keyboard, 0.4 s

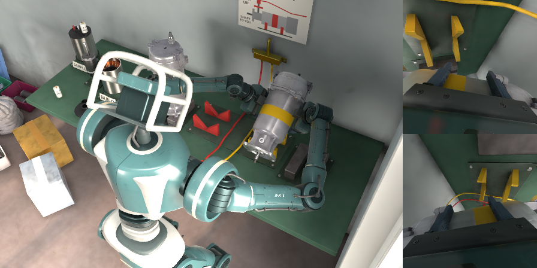R 296 1159 1086, -26 76 60, -47 44 -77, 81. L 204 1166 1147, 65 76 3, 48 -45 75, 81. Base. Camera 1328, -4 75 66, 100 6 0

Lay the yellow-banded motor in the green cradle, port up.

R> a18 f40 w4 k11 j6 L> a18 f41 w2 k11 j6
